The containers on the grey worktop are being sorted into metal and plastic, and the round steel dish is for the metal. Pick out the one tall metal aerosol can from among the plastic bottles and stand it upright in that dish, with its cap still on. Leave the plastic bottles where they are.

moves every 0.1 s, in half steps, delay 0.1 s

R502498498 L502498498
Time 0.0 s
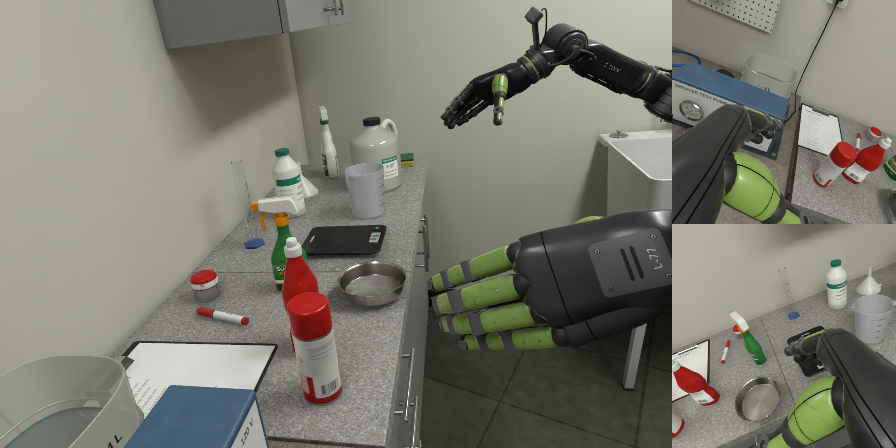C524 R562554487443564448432500574096t515488623i521606624m504606625r487607622l472604602e672561505 L531555337474556579596503529096t515512623i521394624m504394625r487393622l472396602e593580254

R495498488500502500500
R484496473500504500500
R470496456500508500500
R461498441500510500500
R451500424500512502500
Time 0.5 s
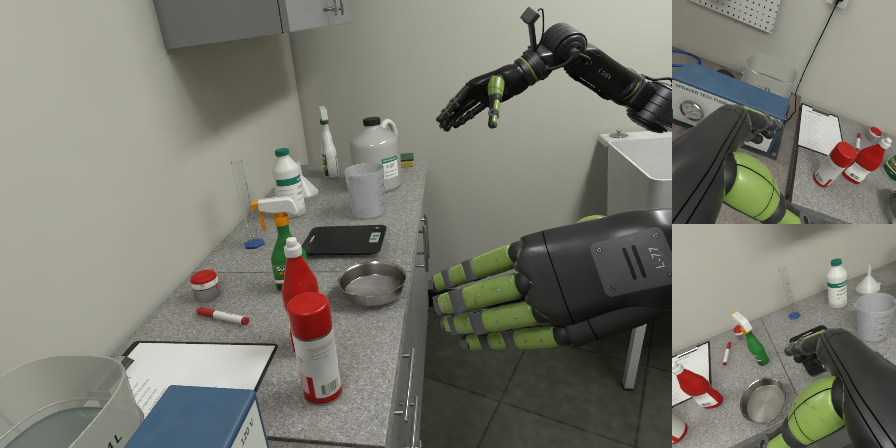C524 R557554480441564450435500576096t515488623i521606624m504606625r487607622l472604602e664565506 L532555337474556579596503529096t515512623i521394624m504394625r487393622l472396602e593580254

R444502415500516502500
R442506409500516500500
R444510407500516500500
R446516406500516502500
R448520408500516502500
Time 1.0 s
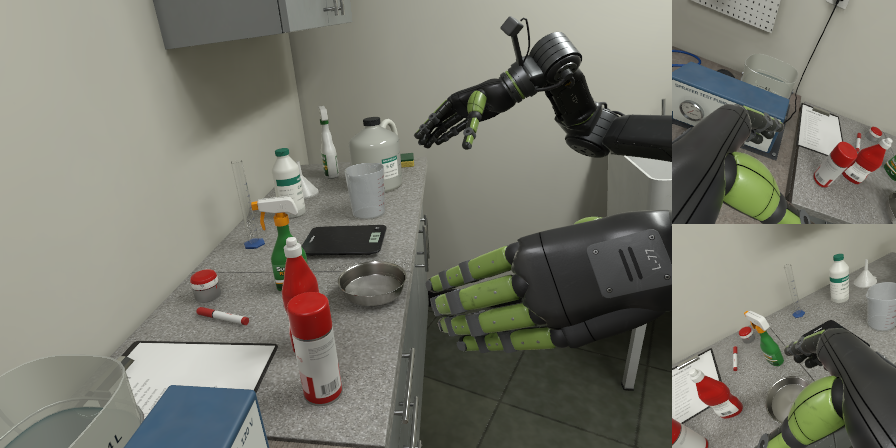C524 R541556457435564459447500585096t515488623i521606624m504606625r487607622l472604602e630573501 L531555337474556579596503529096t515512623i521394624m504394625r487393622l472396602e593580254

R448524410500516502500
R448530412500516502500e417478443
R448536414500516500500e431462450
R449540418500516500500e437458447
R449548420498514500500e442456439
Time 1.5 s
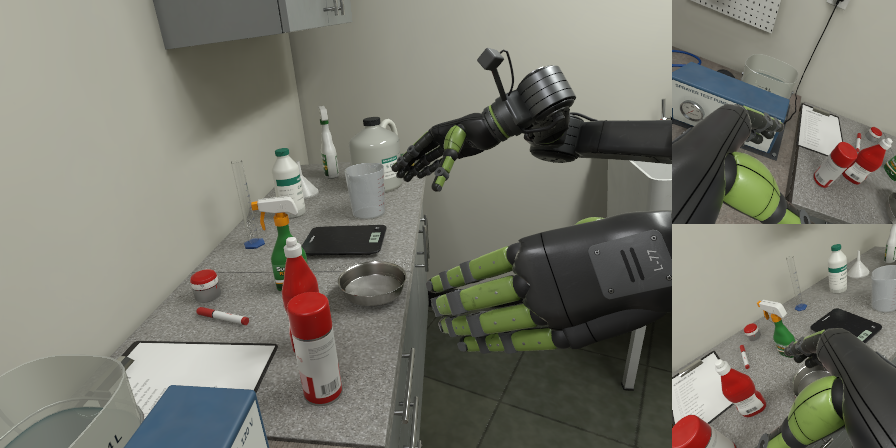C524 R525565433429563470461500592096t515488623i521606624m504606625r487607622l472604602e604570486 L531555337474556579596503529096t515512623i521394624m504394625r487393622l472396602e593580254

R451552424498514500500e446458436
R454560430500516500500e448466428
R454566434500516500500e451468422
R457574442500516500500e457472419
R460580451500516502500e463482421
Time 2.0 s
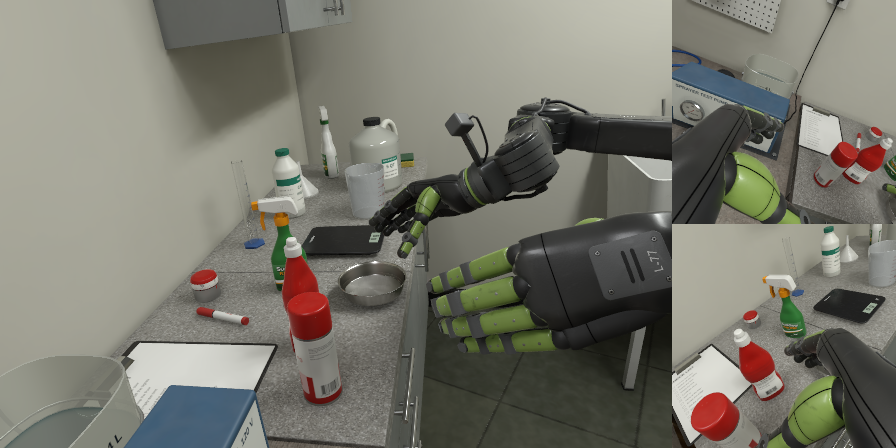C524 R511582413425563481475500597096t515488623i521606624m504606625r487607622l472604602e589559467 L531555337474556579596503529096t515512623i521394624m504394625r487393622l472396602e593580254

R467578465500514500500e472490430
R474568478498512500500e479510446
R483554489498508500500
R492542495500506500500
R496524500
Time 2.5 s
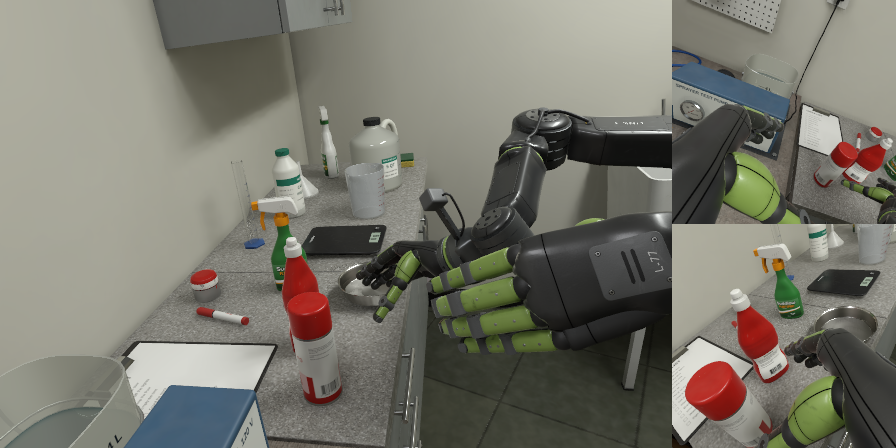C524 R502600406423563489486500599096t515488623i521606624m504606625r487607622l472604602e582559450 L531555337474556579596503529096t515512623i521394624m504394625r487393622l472396602e593580254

R500508500
hold
hold
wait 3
R504496504
hold
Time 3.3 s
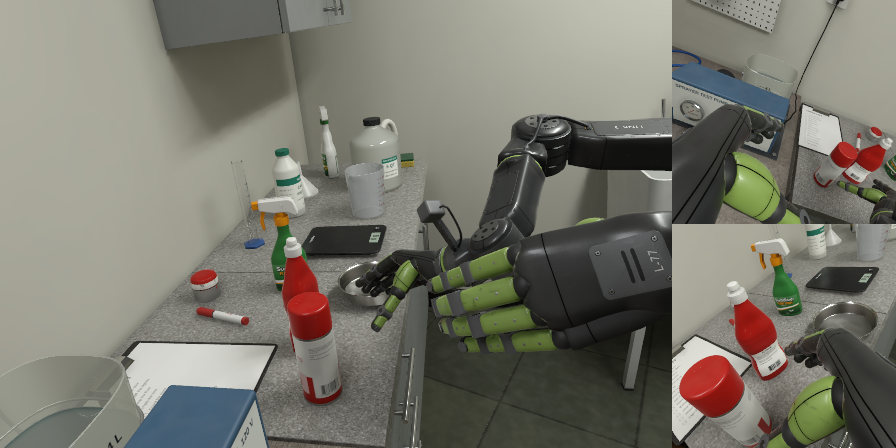C524 R502603406423563490487500599096t515488623i521606624m504606625r487607622l472604602e581561448 L531555337474556579596503529096t515512623i521394624m504394625r487393622l472396602e593580254

R504496504
hold
hold
R488508497
R471520494r500498500l500498501
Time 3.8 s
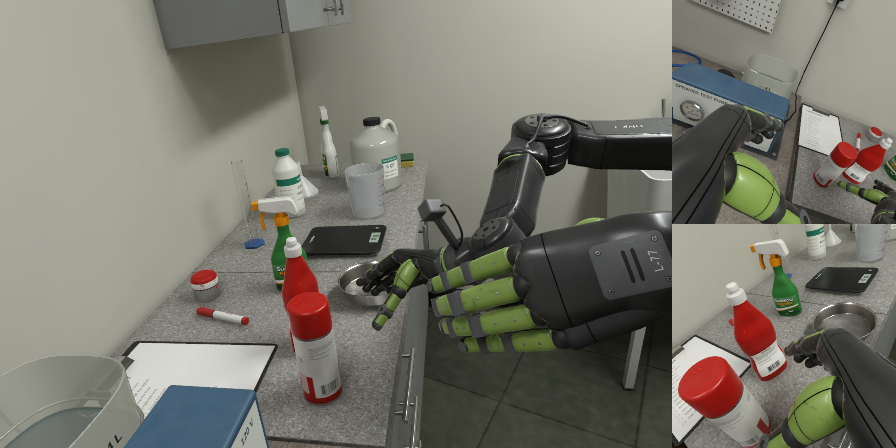C524 R502603406423563490487500599096t515488623i521606624m504606625r487607622l472604602e581561449 L531555337474556579596503529096t515512623i521394624m504394625r487393622l472396602e593580254

R455536492t500506502i500497501m500498500
R445544491498502500500t500504501i500496501m500495500r500496500l500498501
R445546491t500504501i500498501m500498500r500497500l500498501
R447540493t500511503i500494502m500495501r500495500l500497502e495542446
R455534494t500503501i500498501m500499500e497540448
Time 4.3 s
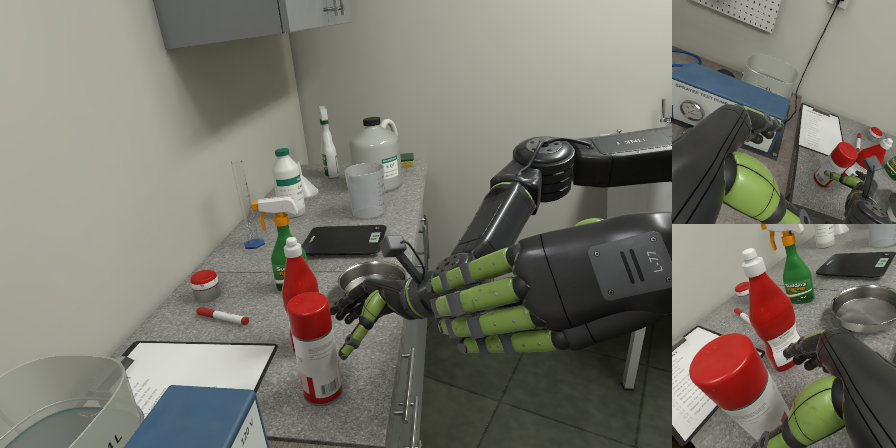C524 R488614404423563490488501599095t515493624i521602625m504603625r488602622l472601604e579568438 L531555337474556579596503529096t515512623i521394624m504394625r487393622l472396602e593580254

R466528497t500508501i500495501m500498500r500495500l500497502
R476520498t500499498i500500499m500496499r500497500
R486512499i500501499
R494504501t500497499i500504498m500497500
hold
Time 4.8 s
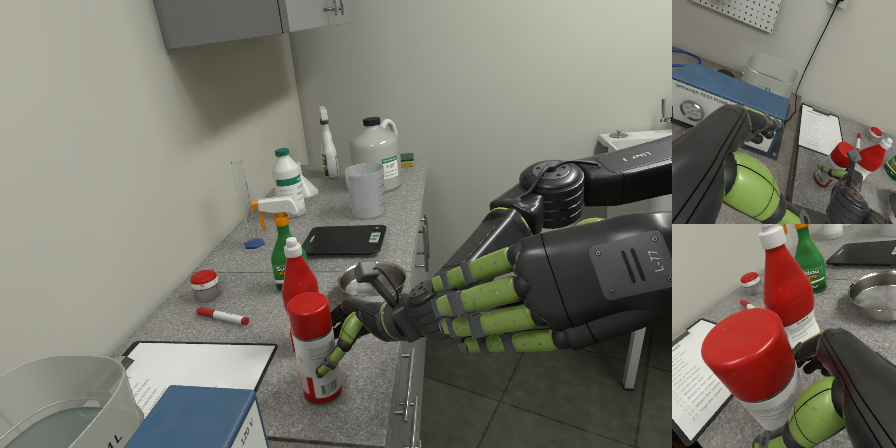C524 R480620403423563490488501599083t515498624i521595627m504597625r488597622l472598606e579575428 L531555337474556579596503529096t515512623i521394624m504394625r487393622l472396602e593580254

hold
Rt500504500i500507498m500495500r500495500l500498501
Ri500509498
Rt500504500m500495500r500495500l500502499
Rt500504500m500495500r500495500
Rt500504500m500495500r500495500
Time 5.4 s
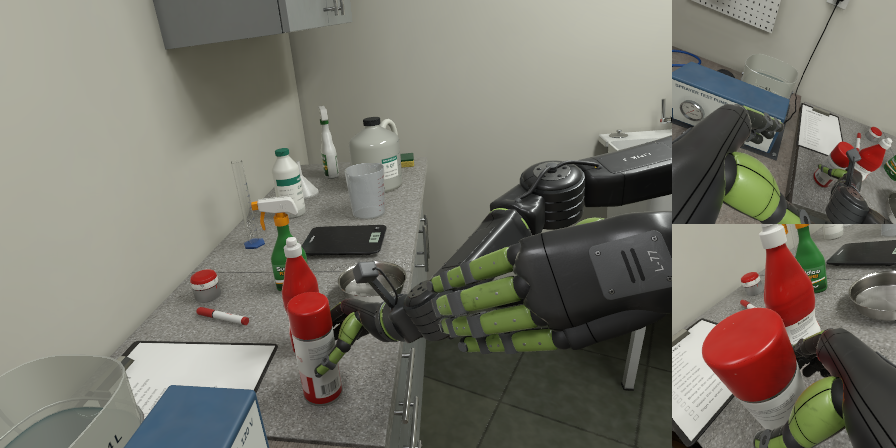C524 R479620403423563490488501599081t515502625i521602625m504592625r488592622l472597606e579576427 L531555337474556579596503529096t515512623i521394624m504394625r487393622l472396602e593580254

Rt500504500m500495500r500495500
Rt500504500m500495500r500495500
Rt500504500m500495500r500495500
Rm500495500r500495500
Ri500497501m500499500r500504500l500499500
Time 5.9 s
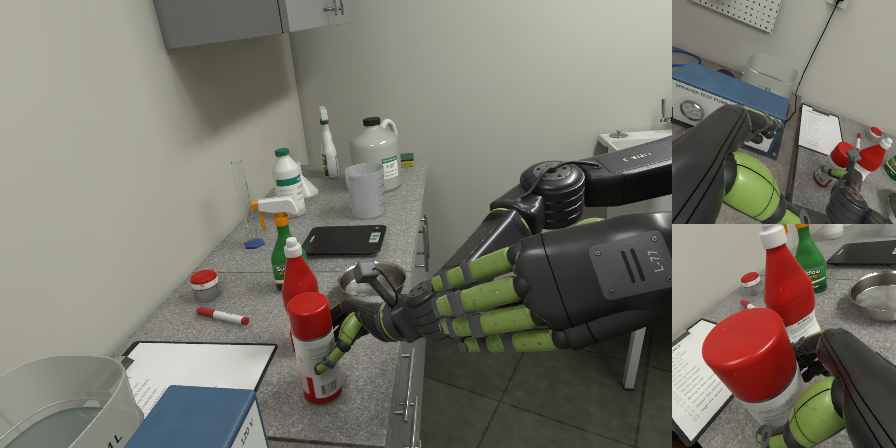C524 R479620403423563490488501599072t515507625i521604625m504585625r488584622l472598606e579576427 L531555337474556579596503529096t515512623i521394624m504394625r487393622l472396602e593580254

Rt500510500i500492502m500498500
Rt501519498i500488502m500496499l500498501
Rt501521498i500489502m500494499l500497501
Rt501519498i500492501m500490499r500499500
Rt500516498i500494500m500486498r500497500l500499500
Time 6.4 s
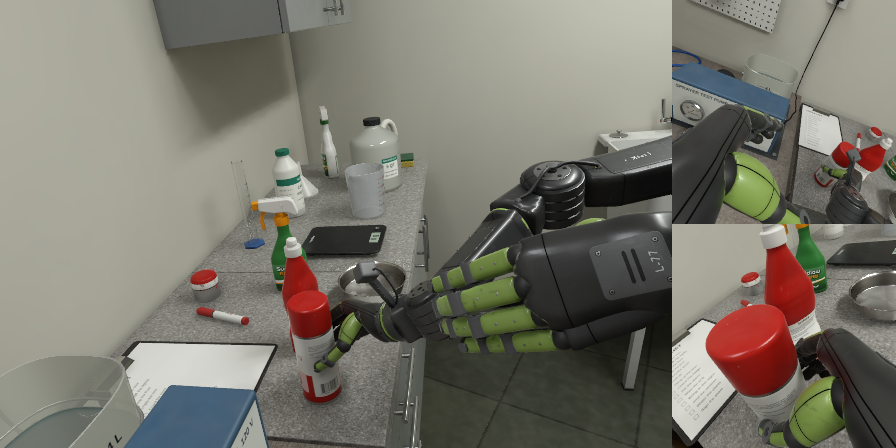C524 R479620402423563490488501599062t516513624i521592627m504587625r488588622l473594608e579576427 L531555337474556579596503529096t515512623i521394624m504394625r487393622l472396602e593580254

Rt499516498m500484498l500495502
Rt499517498
R504496502m501485498l500496501
R504486502t499518497l500501500
R504470502
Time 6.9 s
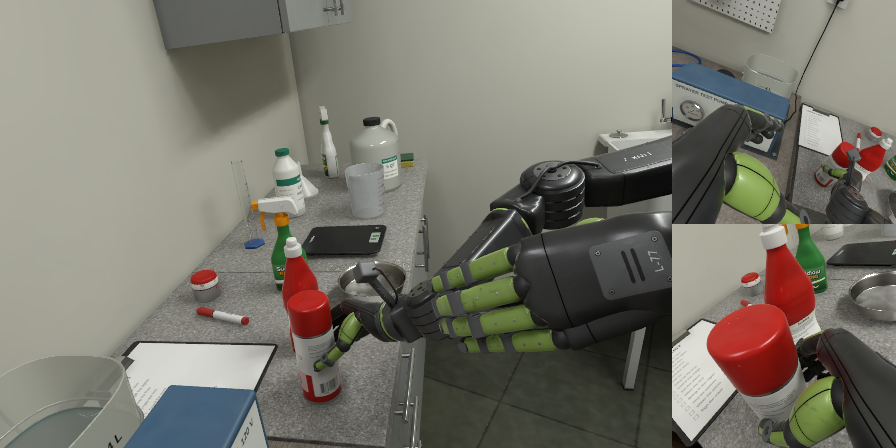C524 R479620402423563490488500599060t516513625i521588627m504586626r488585622l473587610e579575427 L531555337474556579596503529096t515512623i521394624m504394625r487393622l472396602e593580254

R510448503
R520436504
R527442506
R526458504
R516478503
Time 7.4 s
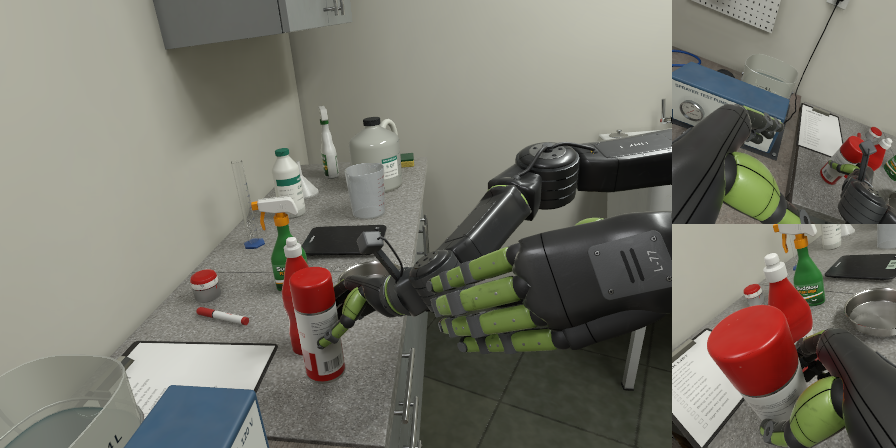C524 R483609403423563490488501599060t515513624i521589627m504587626r488585622l473589609e578568433 L531555337475556579596503529096t515512623i521394624m504394625r487393622l472396602e593580254

R506490503
hold
hold
R521492512500502502500
R540488525500504502500
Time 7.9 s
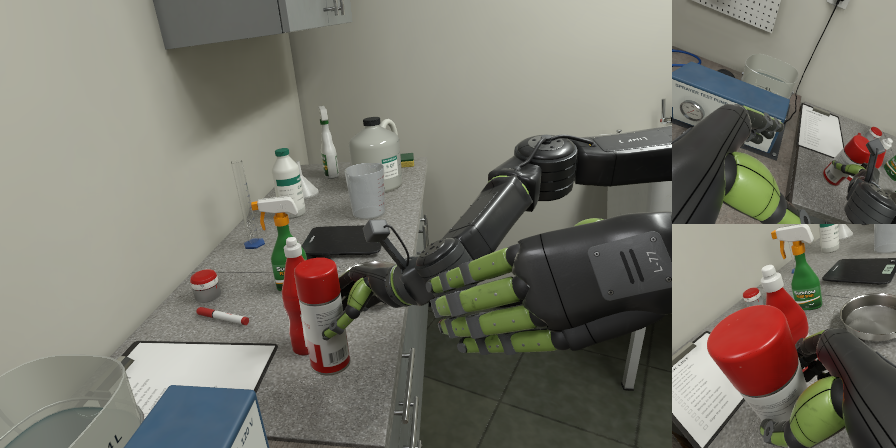C524 R484606403423563490488501599060t515513624i521589627m504587626r488585622l473589609e579567435 L531555337475556579596503529096t515512623i521394624m504394625r487393622l472396602e593580254

R554486541500508500500
R561486557500510500500
R559484575500514500500
R552486590500518500500
R539490599500520500500t502518498e521476556
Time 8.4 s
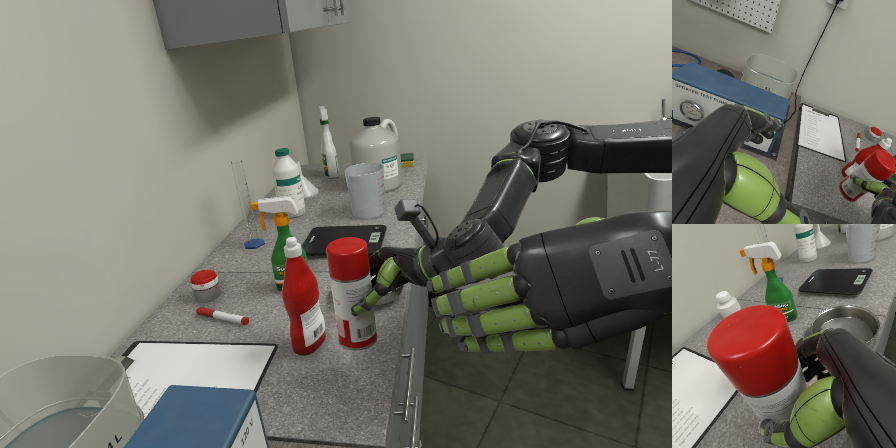C524 R498604416422562496496500600060t515513624i521589627m504587626r488585622l473589609e582563451 L531555337475556579596503529096t515512623i521394624m504394625r487393622l472396602e593580254

R525492604502520500500
R513492605500520500500
R507496606500522500500
R503496606500522500500
R501500604500520500500
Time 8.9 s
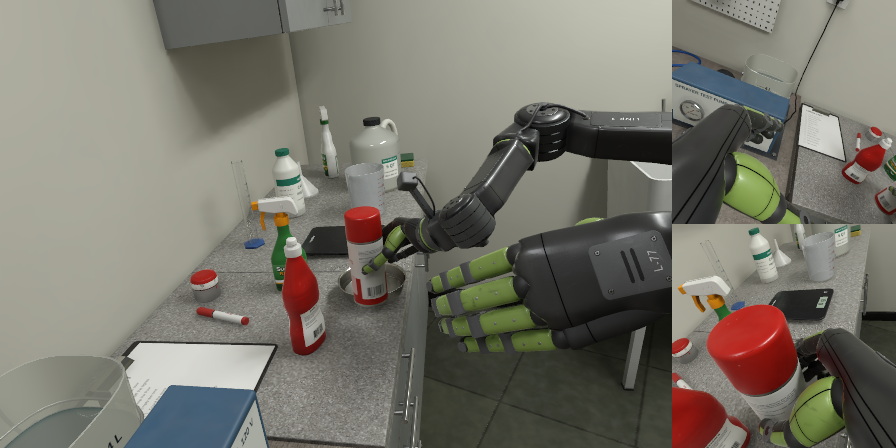C524 R503602444422562512515500599060t515513624i521589627m504587626r488585622l473589609e589560466 L531555337475556579596503529096t515512623i521394624m504394625r487393622l472396602e593580254

R505510598502516500500
R508522588502512500500
R510532567500510500500
R512540547
R510540527
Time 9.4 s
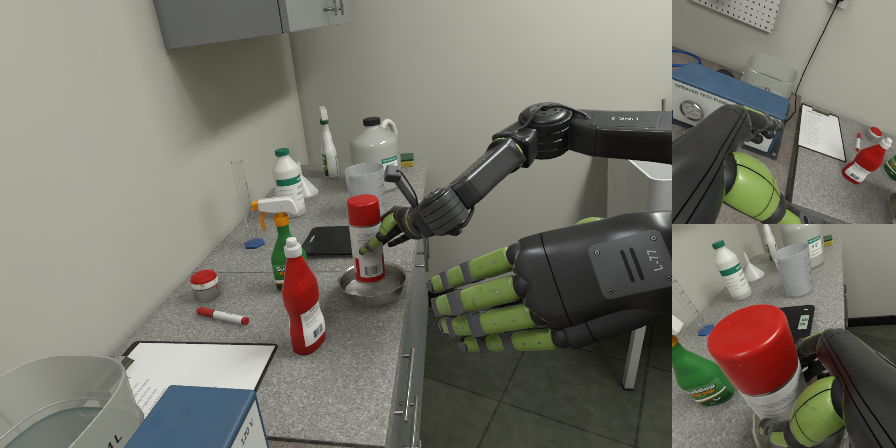C524 R504607469425562523529500596060t516513624i521589627m504587626r488585622l473589609e594562474 L531555337474556579596503529096t515512623i521394624m504394625r487393622l472396602e593580254

R507534513500502502500
R504524504
R502514500500500500500
hold
R504498502t500518497m501485497
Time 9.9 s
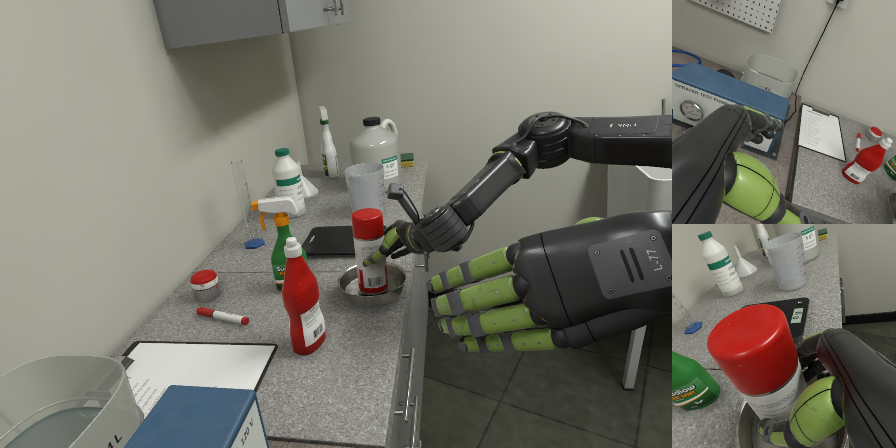C524 R505616473425562524530500595060t516513624i521589627m504587626r488585622l473589609e595567475 L531555337474556579596503529096t515512623i521394624m504394625r487393622l472396602e593580254

hold
hold
R502498502t500514498i500498500m501489498
Rt500505500i500499500m500496500l500501500
Rt500499500i500501500m500501500r500501500
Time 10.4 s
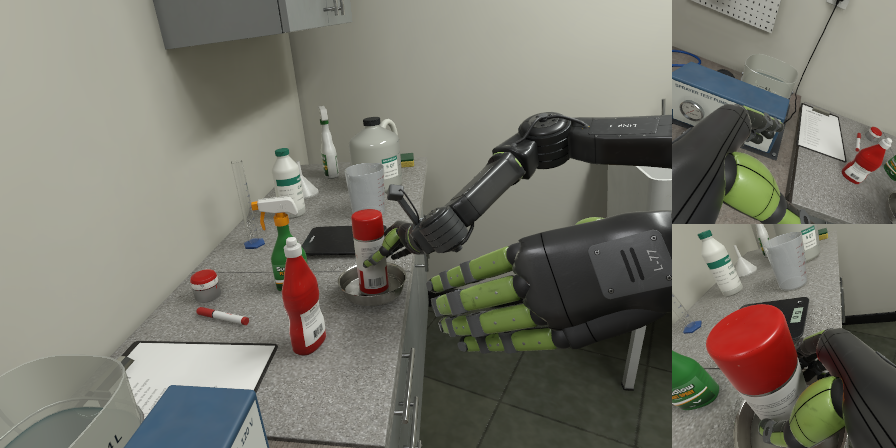C524 R505617473425562524530500595060t515512624i521589627m504587626r488585622l473589609e595567475 L531555337474556579596503529096t515512623i521394624m504394625r487393622l472396602e593580254

Rt500497500i500504500m500503500r500504500l500503499
Rt500496500i500505501m500505500r500506500l500505498
Rt500486500i500509499m500509500r500510500l500506498
Rm500506500l500505498
Rt500492500i500502499
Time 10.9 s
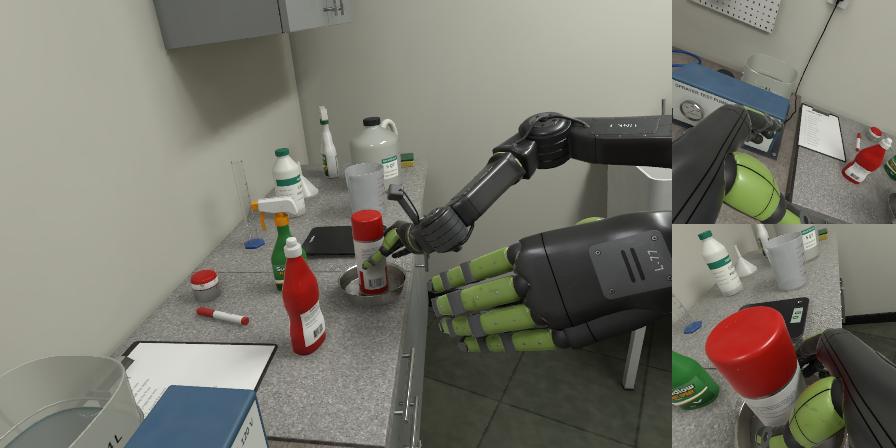C524 R505617473425562524530500595079t515502625i521597627m504595626r488593622l473594607e595567475 L531555337474556579596503529096t515512623i521394624m504394625r487393622l472396602e593580254

R504498500t500492500i500505499m500507500r500508500l499507497
R514490497t500491498i500507498m500511499r500508500l499508496
R524480494r500508500
R537468491t500496499i500503499r500505500
R551458485
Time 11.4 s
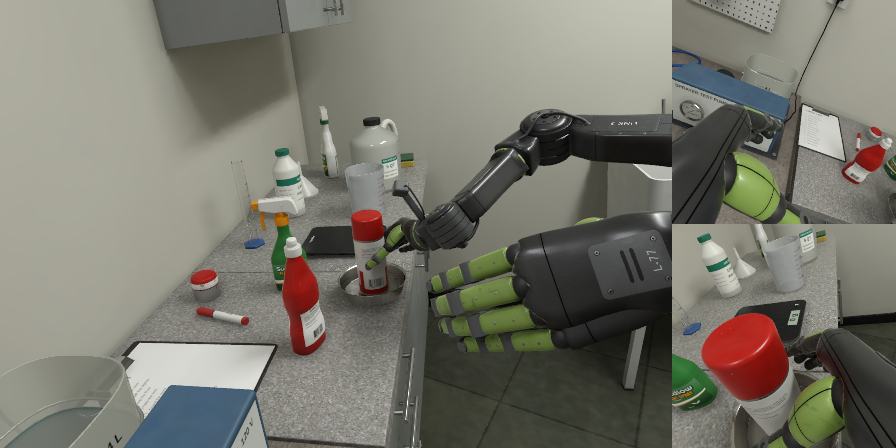C524 R509614472425562524530500595096t515489623i521605624m503606625r488605622l472603603e596566477 L531555337475556579596503529096t515512623i521394624m504394625r487393622l472396602e593580254

R563446482
R570440480e524446520
R567444482e523430514
R557452485e519440506
R543464488
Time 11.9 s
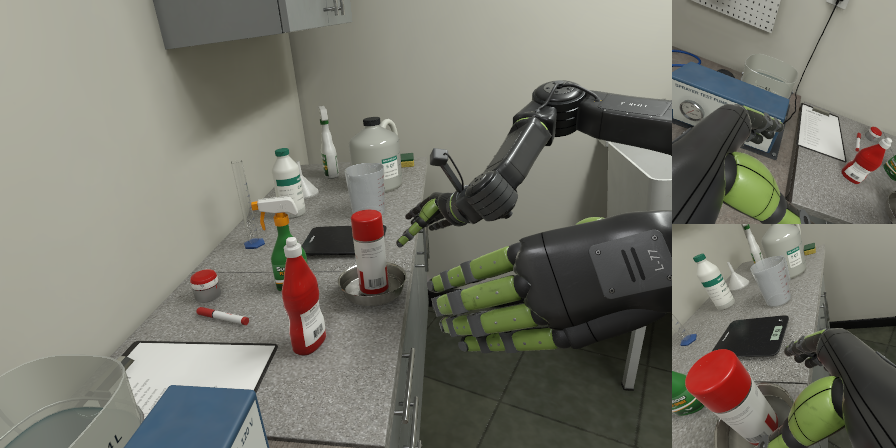C524 R525600467425562523530500596096t515488623i521605624m503607625r488607622l471604602e602554483 L531555337474556579596503529096t515512623i521394624m504394625r487393622l472396602e593580254

R531474491e510476503
R518486496e506484501
hold
R502498502
hold
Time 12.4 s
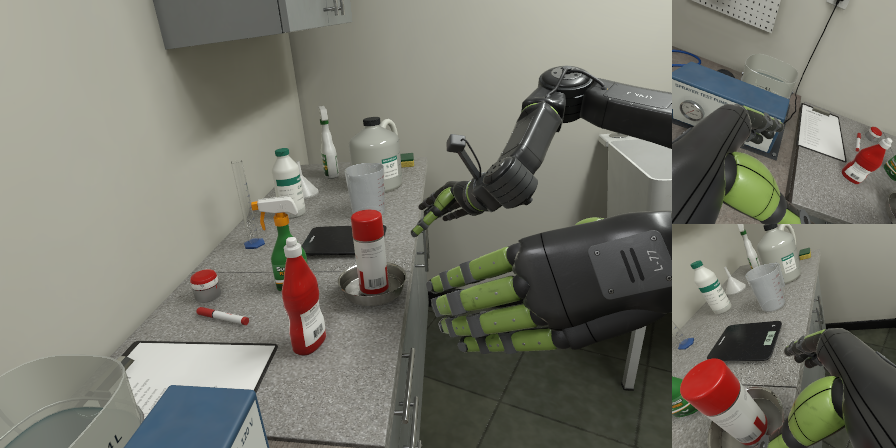C524 R531596465425562523530500595096t515488623i521605624m504607625r488607622l471604602e605548484 L531555337475556579596503529096t515512623i521394624m504394625r487393622l472396602e593580254

hold
hold
hold
hold
hold
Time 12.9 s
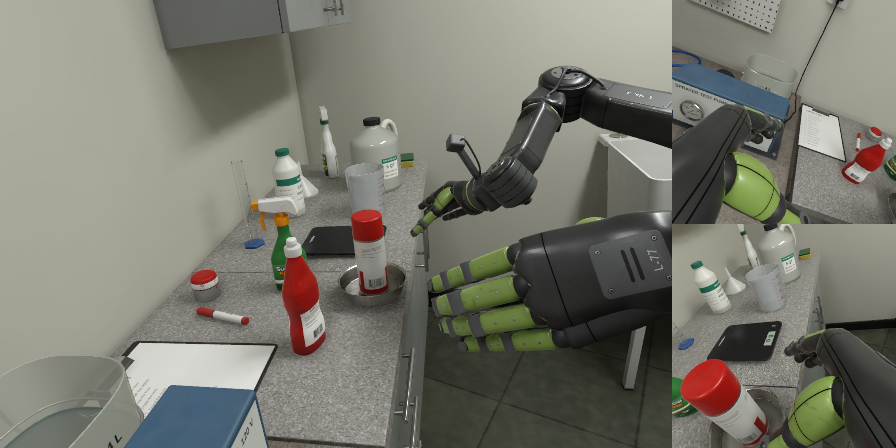C524 R531596465425562524530500595096t515488623i521605624m504607625r488607622l471604602e605548484 L531555337474556579596503529096t515512623i521394624m504394625r487393622l472396602e593580254

hold
hold
hold
hold
hold
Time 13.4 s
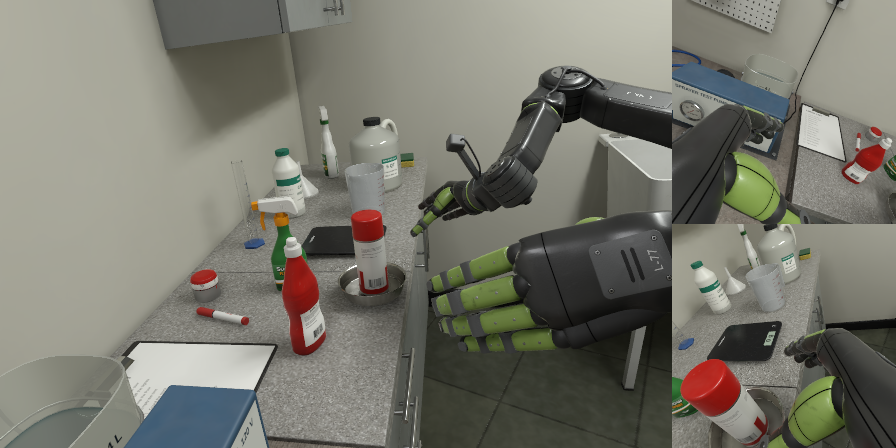C524 R531596465425562524530500595096t515488623i521605624m504607625r488607622l471604602e605548484 L531555337474556579596503529096t515512623i521394624m504394625r487393622l472396602e593580254

done
